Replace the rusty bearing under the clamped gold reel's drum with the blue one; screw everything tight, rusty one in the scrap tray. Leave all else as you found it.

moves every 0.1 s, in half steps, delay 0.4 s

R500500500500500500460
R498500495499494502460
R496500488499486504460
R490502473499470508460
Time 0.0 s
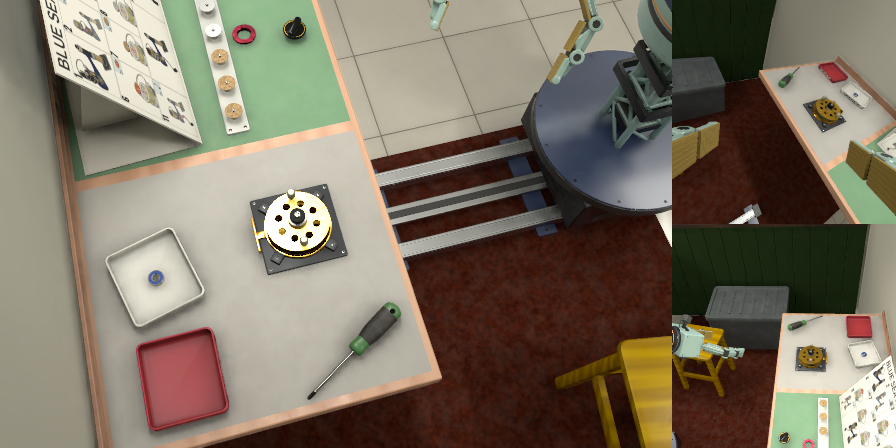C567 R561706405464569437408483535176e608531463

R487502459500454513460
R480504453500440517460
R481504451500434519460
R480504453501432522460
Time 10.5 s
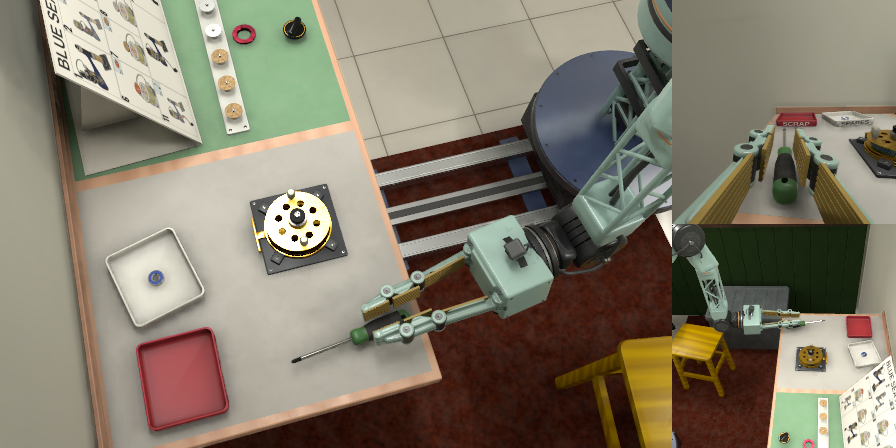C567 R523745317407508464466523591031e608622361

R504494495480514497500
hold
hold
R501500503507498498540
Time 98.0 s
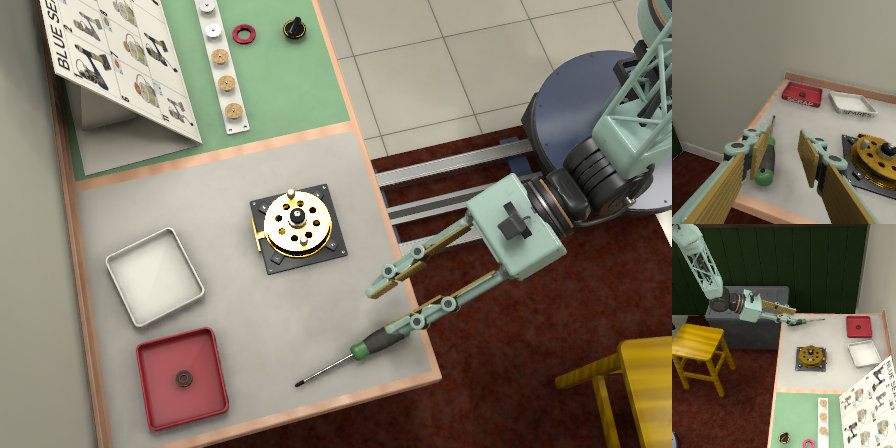C567 R527739320421545459454499589046e610585378

hold
R496504499497500503500
R495510496495500509500
R490522492492500516500
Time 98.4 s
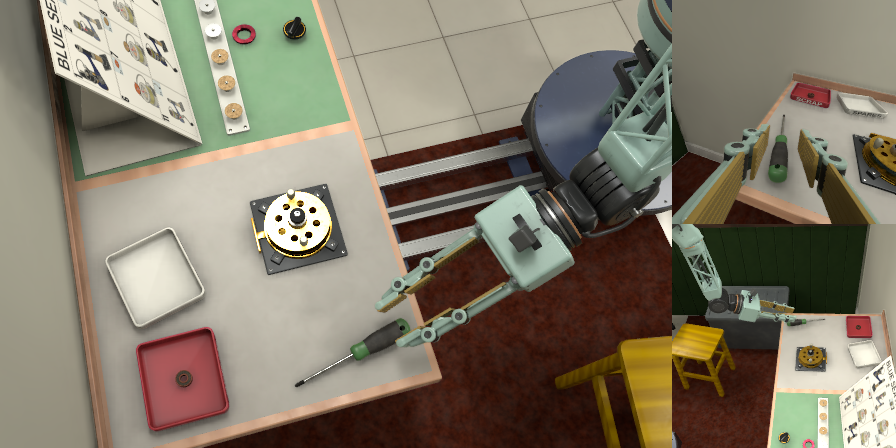C567 R529741317421544457452500588046e612589374

R486528491488500523500
R482534490484502528500
R484536490483502530500
R486536491486500529500
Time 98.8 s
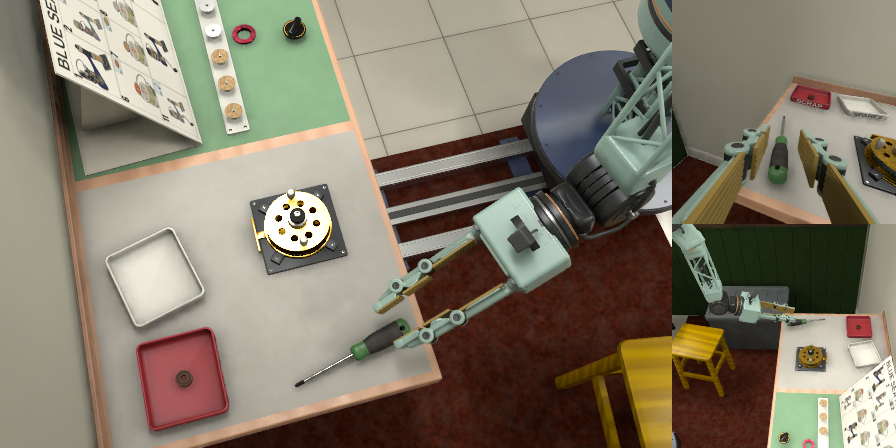C567 R529742317419540456452500588046e611591373

R489534494487500525500
R493530495490500516500
R499526497495500509500
R500518500
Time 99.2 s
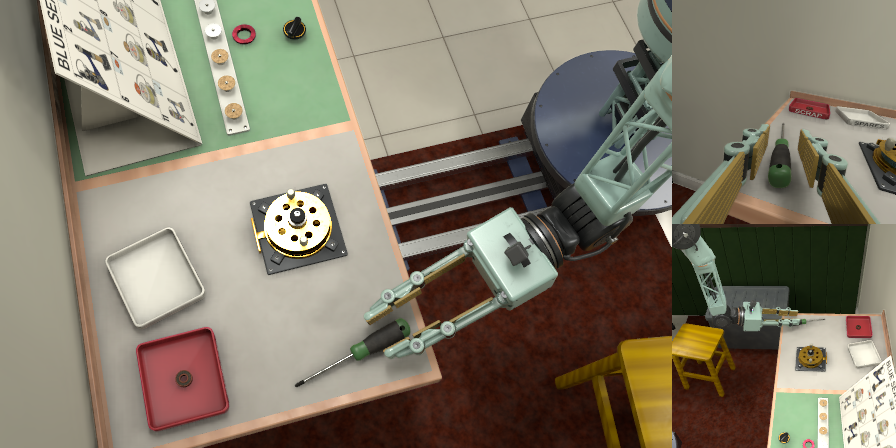C567 R525749314414521454453500588046e607611366

R500514500
hold
hold
R500500500500500500460
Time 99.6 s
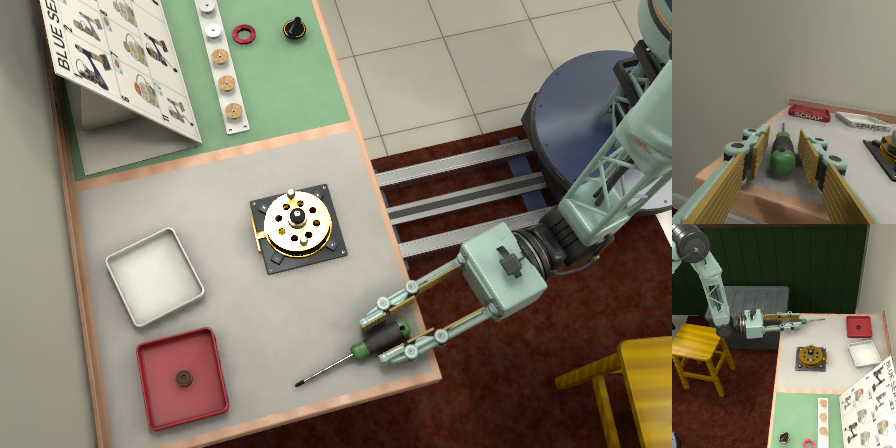C567 R524755314412510453453500588046e604628362

R500500500500500500460
R500500500500500500460
R500498500500500500467
hold
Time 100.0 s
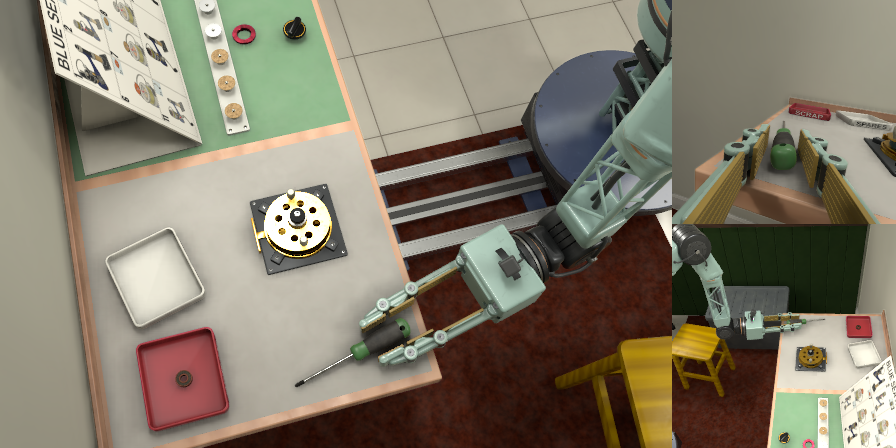C567 R524756314412509453453500588046e604630361

R500500500
hold
hold
hold
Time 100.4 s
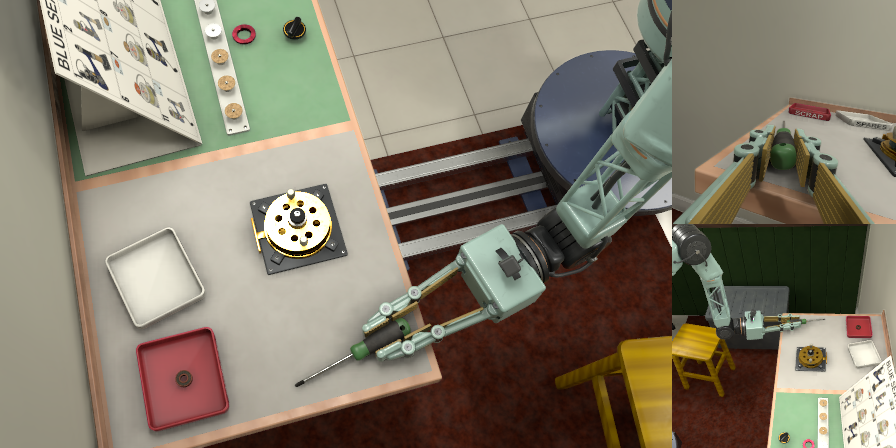C567 R524756314412509453453500588029e604630361

R500490500
R500476500502500501500
R505460498509506505500
R509450493518514508500
R513448486533528516500
R515450480544540519500
R517456474547548516500
